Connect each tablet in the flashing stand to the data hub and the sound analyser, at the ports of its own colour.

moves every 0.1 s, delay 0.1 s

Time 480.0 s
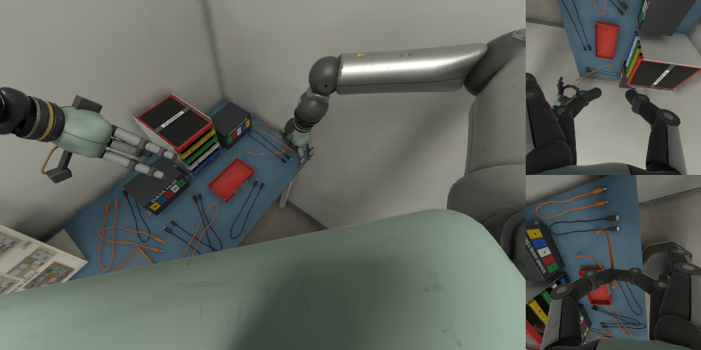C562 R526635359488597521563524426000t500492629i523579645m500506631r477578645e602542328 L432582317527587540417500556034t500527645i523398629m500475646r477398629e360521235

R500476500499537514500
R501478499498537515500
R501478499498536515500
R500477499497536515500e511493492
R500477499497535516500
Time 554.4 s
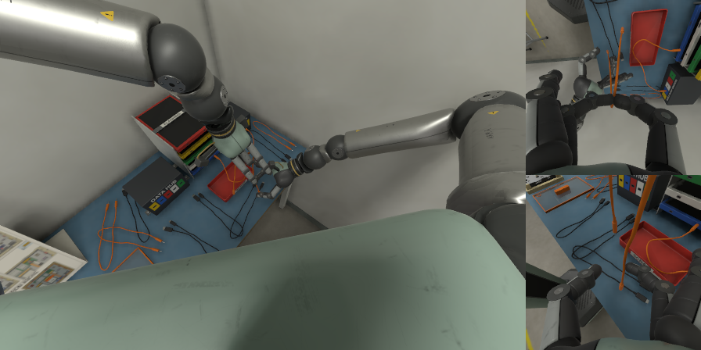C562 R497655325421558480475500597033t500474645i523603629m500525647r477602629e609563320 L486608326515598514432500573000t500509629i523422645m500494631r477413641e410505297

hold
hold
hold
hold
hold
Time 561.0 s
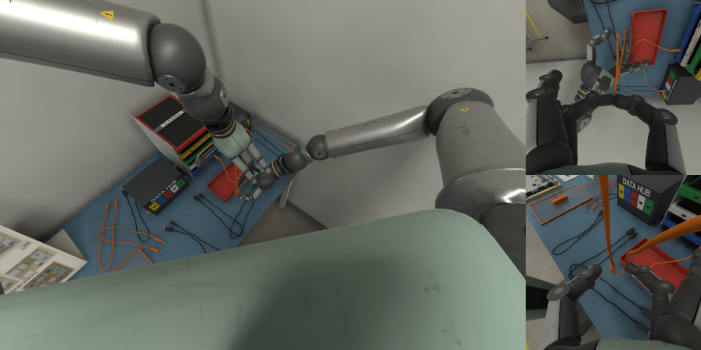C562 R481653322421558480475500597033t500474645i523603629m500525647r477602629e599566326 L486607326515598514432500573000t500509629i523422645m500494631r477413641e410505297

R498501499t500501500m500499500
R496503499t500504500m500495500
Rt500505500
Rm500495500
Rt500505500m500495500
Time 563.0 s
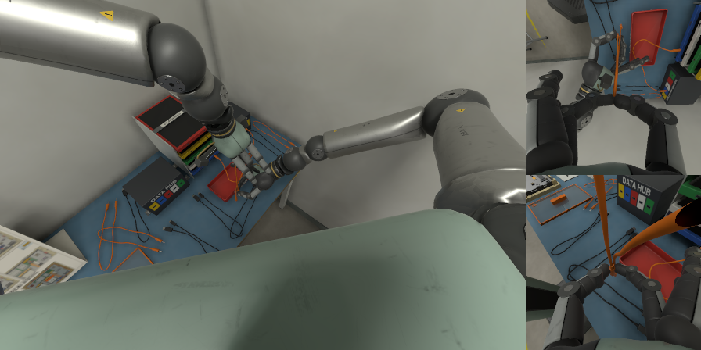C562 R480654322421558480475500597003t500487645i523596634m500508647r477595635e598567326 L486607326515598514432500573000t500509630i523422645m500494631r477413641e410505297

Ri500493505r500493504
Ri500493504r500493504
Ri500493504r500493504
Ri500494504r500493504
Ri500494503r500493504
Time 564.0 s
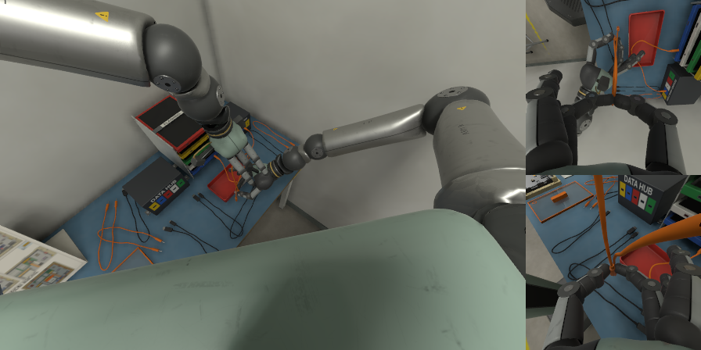C562 R480653322423560479473499596003t500487645i523580644m500508647r477580645e598566327 L483608326515598514435499576000t500509630i523422645m500494631r477413641e408506297

R498487499504495490500 L467507500500514504500
R498485498505494489500 L464507500499516505500e482500490
R498485498505493488500 L464507500499516504500e484499489
R498484499505493488500 L464507500499517504500
R498484499505493488500 L463508500499517505500
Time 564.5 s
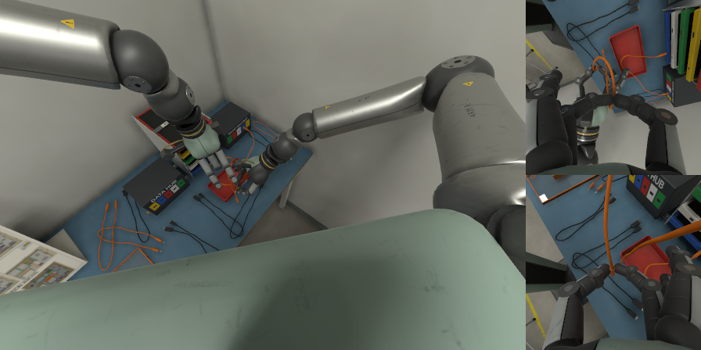C562 R480646322438575478463497593003t500487645i523579644m500508647r477580645e591554332 L465612327511599508459497591000t500509630i523422645m500494631r477413641e399506291

R499484498505493488500 L463508501499517505500
R499485499504493488500e471472509 L465508500498516504500t500495497i500499499m500509495r500499499
R499486499503494489500e471474507 L468507500498515503500t500503499i500491495m500498498r500494496e486507493
R499489499503495491500 L472505500499513502500t500515499i500486492m500485499r500489492e486512494
R499492499502496494500 L480504499499509502500t500520499i500481489m500478499r500488491e490509496
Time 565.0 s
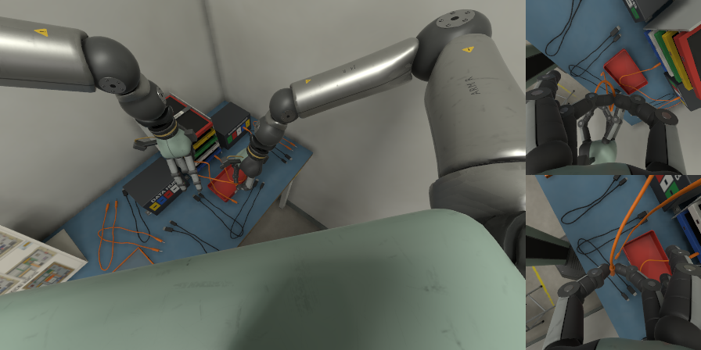C562 R480639322458588478451499587003t500487645i523579644m500508647r477580645e578540337 L446617327506600502488499599000t500510629i523418643m500493631r477410639e391508286

R500494499501497496500 L489502499500506502500t500518500i500484489m500480500r500491492
L496500499i500488491m500488500r500496496
L498499498i500493494r500496496
L494498496r500496496
L487498493r500493494e487510492
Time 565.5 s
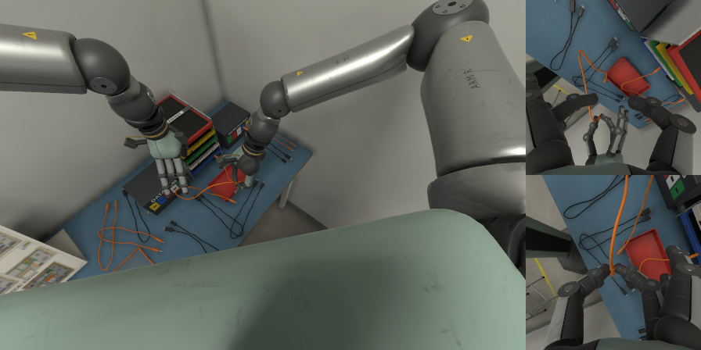C562 R480637322464590478448500585003t500487645i523579644m500508647r477580645e573536337 L441618327504600501496499600039t500529629i523398630m500472630r477403634e387510284

L480497490e480513486
L473497487r500496496
L471496487
L471497486
L474497487e482510479
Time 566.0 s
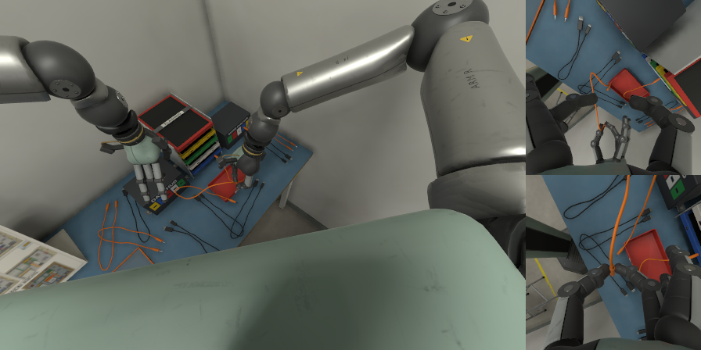C562 R480637322464590478448500585003t500487645i523579644m500508647r477580645e573536337 L428616321505600502496499600041t500530629i523397629m500472630r477398630e377514274

L479497490e485513483
L485498493
R501499500 L492498495
L497498497
hold
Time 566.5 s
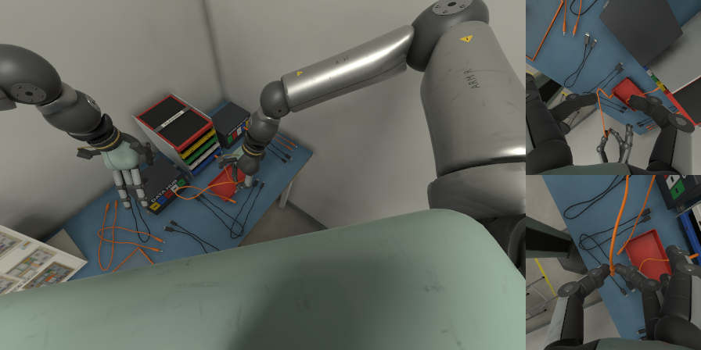C562 R480637322464590478448500585003t500487645i523579644m500508647r477580645e573536337 L419615317505600502496499600041t500530629i523397629m500472630r477398629e370518264

hold
hold
hold
L502499499
R502500499 L502499500
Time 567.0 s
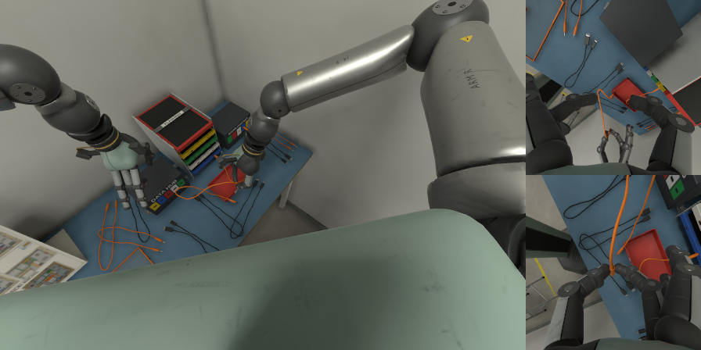C562 R480637322464590478448500585003t500487645i523579644m500508647r477580645e573536337 L419615317505600501496499600041t500530629i523397629m500472630r477398629e370518264

hold
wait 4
Lt500503504m500497504
Lt500514513m500484513
Lt500531517m500467517
Lt500538513m500465513
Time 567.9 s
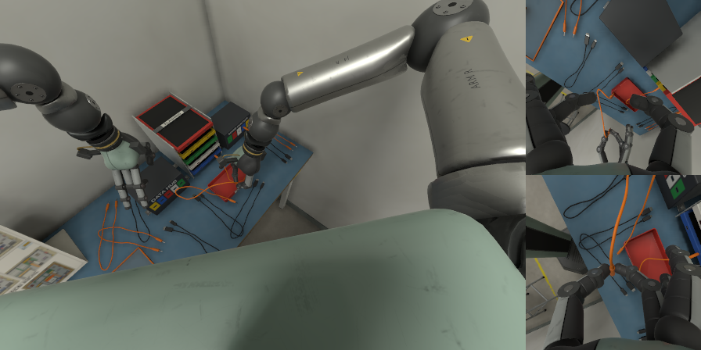C562 R480637322464590478448500585003t500487645i523579644m500508647r477580645e573536337 L419615317505600501496499600049t500534633i523397629m500467635r477398629e370518264

Lt500529506m500471504
Lt500520499m500484499
Lt500510498
hold
L502499499t500501499m500501500
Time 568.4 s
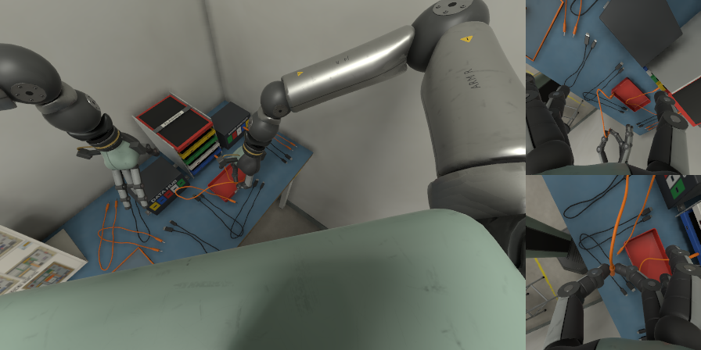C562 R480637322464590478448500585003t500487645i523579644m500508647r477580645e573536337 L419615317505600501496499600126t500573646i523397629m500427647r477398629e370518264

R502495500503497501500 L504500499500495499500t500496500m500505500
R502490501505493502500 L506501499500489497500t500492500m500508500
R502484503508489502500 L510502499500482495500t500490500m500510500
R503479504511485503500 L513504499500475493500t500489500m500510500
R504474506514481504500 L516506498499468491500t500491500m500511500
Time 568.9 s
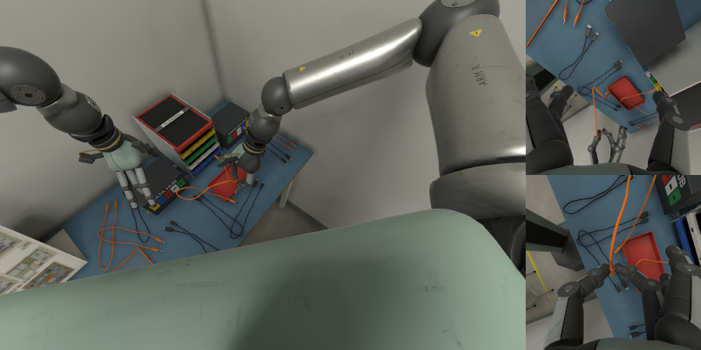C562 R480633323463591481440493580003t500487645i523579644m500508647r477580645e574533337 L421616317509600502480499598115t500568646i523397629m500435647r477398629e369520263

R504470508516478504500e505471493 L518506499497463489500t500493500m500511500e492513493
R504467508517476504500e504468491 L520507499496460487500t500494499m500511500e494513493
R504466508518474503500 L520508500495459486500t500494499m500511500
R504467508518475502500 L520507500492460486500t500493499m500511500
R504466508519475501500 L520508499490460485500t500492500m500511500
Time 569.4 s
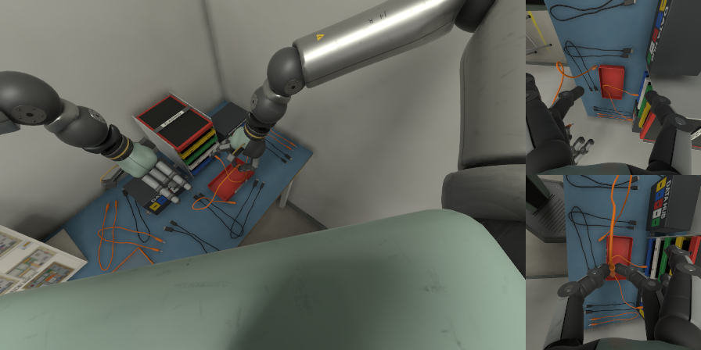C562 R482618328462592493415468542003t500487645i523579644m500508647r477580645e578518332 L431620318526596509423515562088t500557645i523397629m500451647r477398629e365528259

R504468508518475499500 L520509499488462485500t500492500m500512500
R503469508518476498500e501473487 L519510499486462484500t500491500m500512500e496514496
R503471507517477498500e501475487 L517511500485463483500t500491500m500512500e497514495
R502473506516478498500e502479488 L516513500484464483500t500491500m500511500
R501476505515480498500e501483489 L515516499483465483500t500491500m500505500
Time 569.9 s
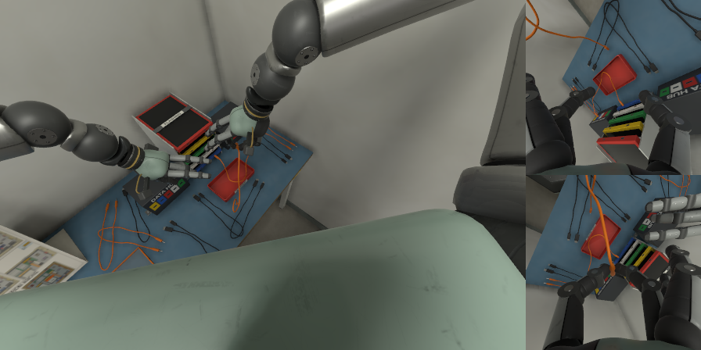C562 R484600333462592507408463487003t500487645i523579644m500508647r477580645e580503325 L442626318545588513412547489061t500546645i523397629m500467647r477398629e362536256

R501478505514480497500e501485490 L514518499482464483500t500491500m500504500
R501480505513481497500e500487491 L513520499481464483500t500490500
R500483504513483498500e500488492 L512521499481466482500t500489500
R499485503513484497500 L511524499479467481500t500498499i500501501m500504499
R499486503512485497500 L510525499478468481500t500496499i500504503m500509498r500502502
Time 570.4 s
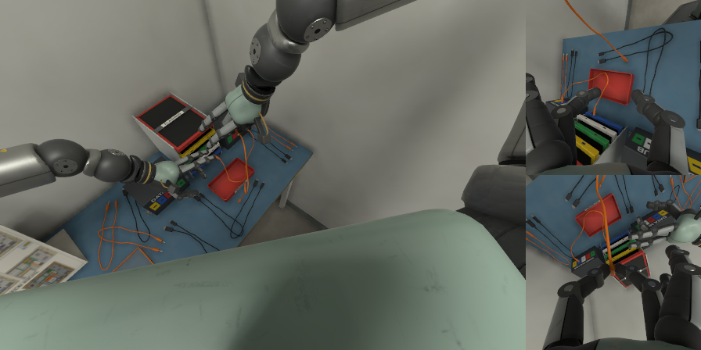C562 R483589336461590518419476446003t500487645i523579644m500508647r477580645e581495320 L450636319562576520459553425042t500534645i523397629m500474647r477398629e361547252

R498488503511486497500 L509525498478471481500t500498500i500500501m500500499r500499500
R499489503510487496500 L509523499478474482500t500495500i500499499m500498500
R499490502509488496500 L508521499479478483500
R499491501507491497500 L507517499483483486500t500499500i500499499m500502500r500501501
R500491500505494498500 L508512500488487490500m500499501r500501500
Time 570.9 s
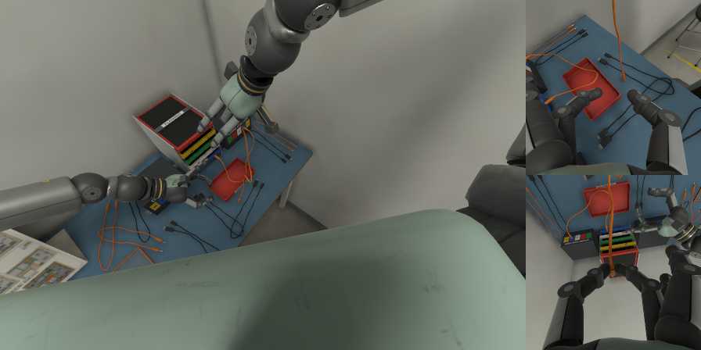C562 R482583339461588526436494424003t500487645i523579644m500508647r477580645e579490316 L455649319574562526519518404035t500529645i523398629m500476646r477397629e362559252

R501489500503496499500 L509508501492492494500t500499500m500500501
R502489500502497500500 L509505501495496496500t500498500m500498500
R502489500e501495494 L509504502498498498500m500499500r500499499e504504510
R501489499 L509502502499499499500m500499500r500500501
R501489498 L509502502
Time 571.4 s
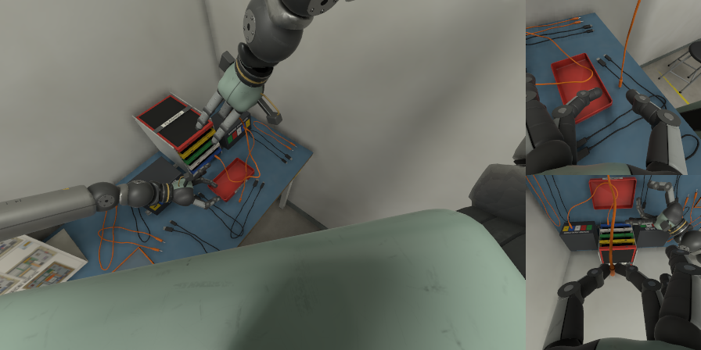C562 R481578339460588528442500419003t500487645i523579644m500508647r477580645e580487314 L459654320577557528534500406034t500528645i523398629m500476646r477398629e364564254

R501490498 L509501502r500500501
R501490499 L509501502
R501489499 L509501502
R502489499 L509502502r500499499
R502489499 L509502501
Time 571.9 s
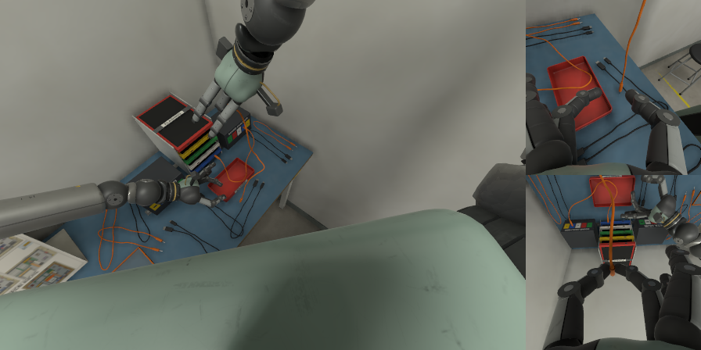C562 R481572339460588528442500419003t500487645i523579644m500508647r477580645e581485311 L463655322577557528535500406034t500527645i523398629m500475647r477399631e365566258

R501489499 L509502501r500498498
R501489499 L508501502
R501490499 L508501502
R501490498 L509501502
R501489498 L509502502
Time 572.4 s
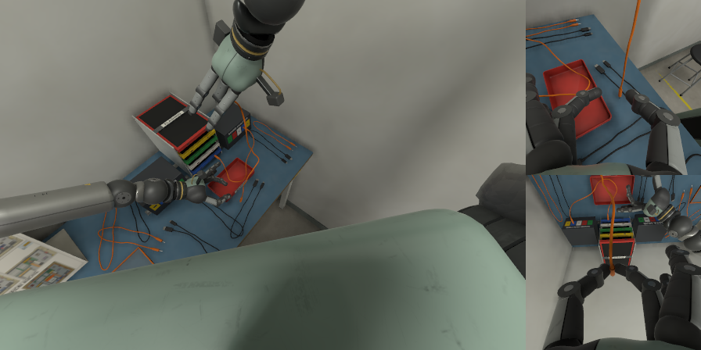C562 R481567339461588528442500419003t500487645i523579644m500508647r477580645e582483309 L467656323577557528534500406034t500527645i523398629m500475647r477399631e367568261

R501489499 L509502502
R502489499 L509501502
R502489499e499495494 L508501502
R501489499 L509501502
R501489498 L507501501
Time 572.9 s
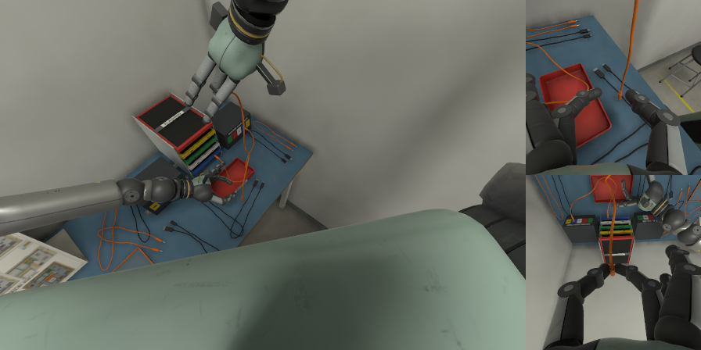C562 R481561339460588528442500419003t500487645i523579644m500508647r477580645e583481307 L472658325577557528534500406034t500527645i523398629m500475647r477399631e369570264

R501487499 L505501500
R501482499 L503500500e502499505
R501477499
R501477498
R501482498
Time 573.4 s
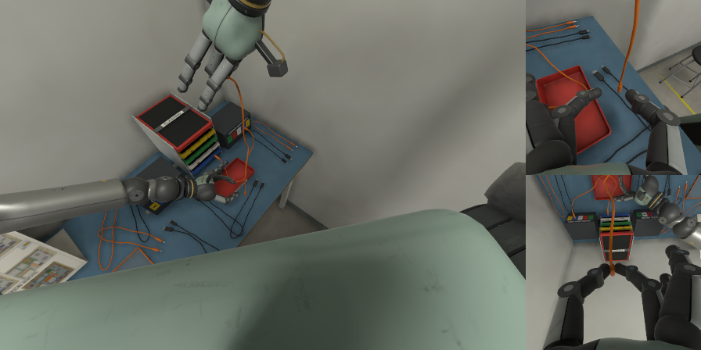C562 R481552339460588528442500419003t500487645i523579644m500508647r477580645e584479303 L474658326577557528534500406034t500527645i523398629m500475647r477399631e371571266

R501490499
R501496499
hold
hold
hold
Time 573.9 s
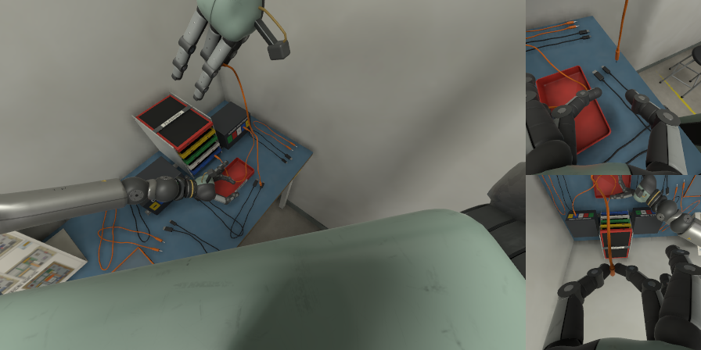C562 R481548339461588528442500419003t500487645i523579644m500508647r477580645e584478302 L474658326577557528534500406034t500527645i523398629m500475647r477399631e371571267

hold
hold
hold
hold
hold
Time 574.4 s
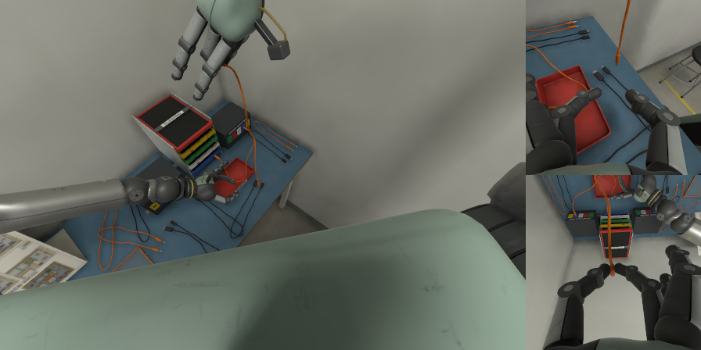C562 R481548339461588528442500419003t500487645i523579644m500508647r477580645e584478302 L474658326577557528534500406034t500527645i523398629m500475647r477399631e371571267

hold
hold
hold
hold
hold
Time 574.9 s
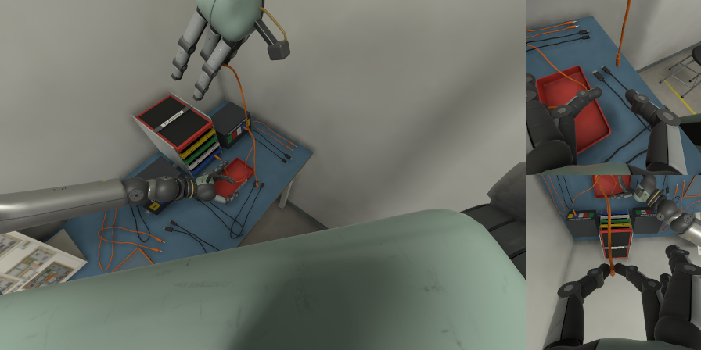C562 R481548339461588528442500419003t500487645i523579644m500508647r477580645e584478302 L474658326577557528534500406034t500527645i523398629m500475647r477399631e371571267

hold
hold
hold
hold
hold
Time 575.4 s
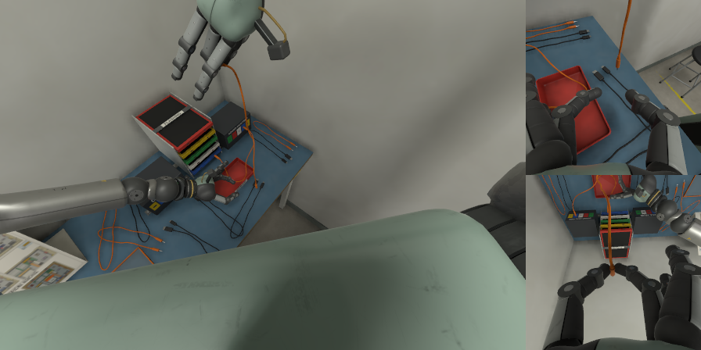C562 R481548339461588528442500419003t500487645i523579644m500508647r477580645e584478302 L474658326577557528534500406034t500527645i523398629m500475647r477399631e371571267

hold
hold
hold
hold
hold
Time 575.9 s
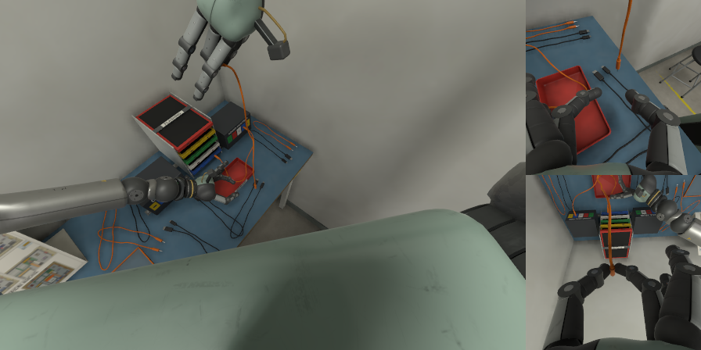C562 R481548339461588528442500419003t500487645i523579644m500508647r477580645e584478302 L474658326577557528534500406034t500527645i523398629m500475647r477399631e371571267

hold
hold
hold
hold
hold
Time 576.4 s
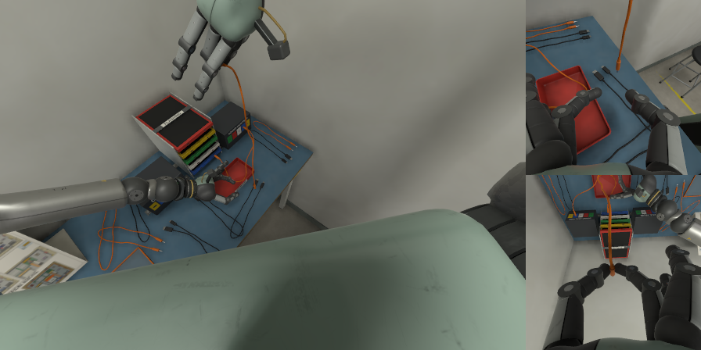C562 R481548339461588528442500419003t500487645i523579644m500508647r477580645e584478302 L474658326577557528534500406034t500527645i523398629m500475647r477399631e371571267

hold
hold
hold
hold
L505501502500504500500
L510504504500509500500
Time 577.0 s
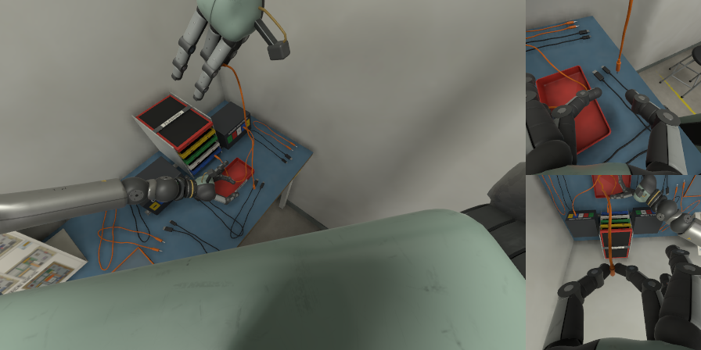C562 R481548339461588528442500419003t500487645i523579644m500508647r477580645e584478302 L474658326577557528534500406034t500527645i523398629m500475647r477399631e371571267

L518505507501513500500
L525505508500513500500
L528503507500509500500
L527501504500505501500e518503520
L522500501e514502515
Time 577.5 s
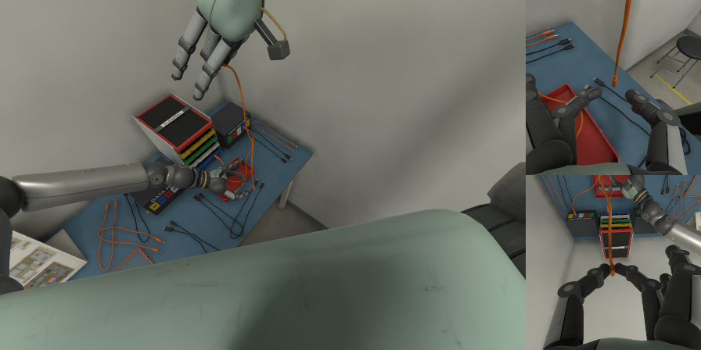C562 R481548339461588528442500419003t500487645i523579644m500508647r477580645e584478301 L485661329581557512515500401034t500527645i523398629m500475647r477399631e379573278

L516499500e510502510
L508500499
hold
hold
hold
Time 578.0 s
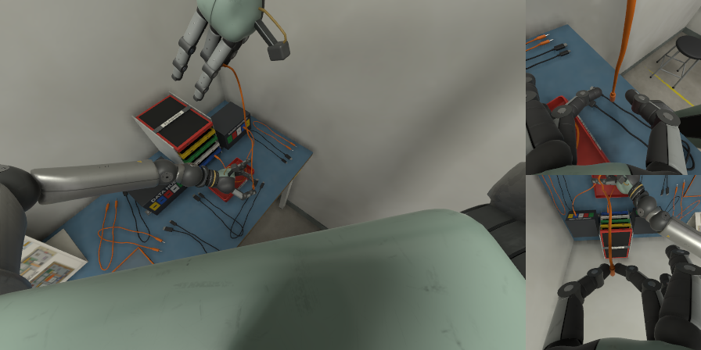C562 R481548339460588528442500419003t500487645i523579644m500508647r477580645e584478302 L491661330581557511514500401034t500527645i523398629m500475647r477399631e383574283

L500500500t500499500m500502500r500498498
L499500500t500495500m500505500
hold
L500500499m500505500
Lt500495500m500505500
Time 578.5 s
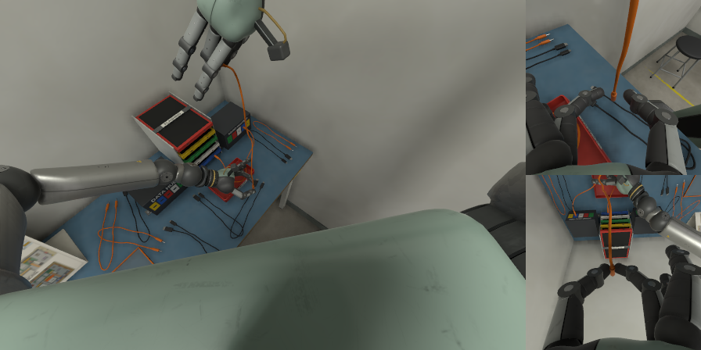C562 R481548339460588528442500419003t500487645i523579644m500508647r477580645e584478302 L490661330581557511514500401026t500523645i523398629m500479647r477400631e383574283

Lm500505500
Lt500496500m500505500
Lt500496500m500505500
Lt500496500m500505500
Lt500496500m500505500
